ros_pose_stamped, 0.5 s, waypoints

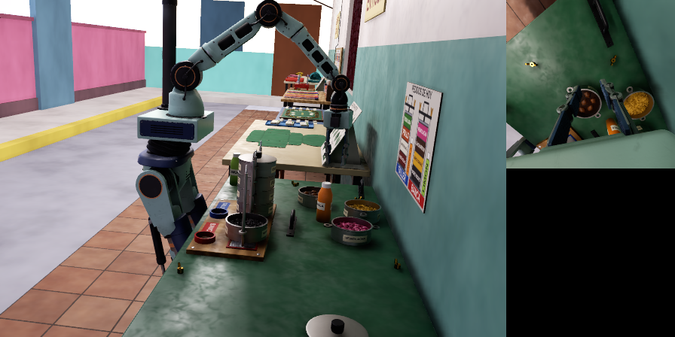R 592 63 161, 5 2 -100, 96 -29 4, 45. Base. Camera 496 -1684 548, -12 96 -25, 99 14 5
pose: {position: {x: 0.5919, y: 0.0630, z: 0.1612}, orientation: {x: 0.801, y: 0.598, z: 0.023, w: 0.007}}
gripper: {position: 0.0449}
base: {forward: 0.0000, left: 0.0000, turn_left: 0.000}

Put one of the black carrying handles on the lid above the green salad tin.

pose: {position: {x: 0.7115, y: 0.1892, z: 0.0896}, orientation: {x: 0.731, y: 0.681, z: 0.026, w: 0.012}}
base: {forward: 0.0000, left: -0.0002, turn_left: 0.000}
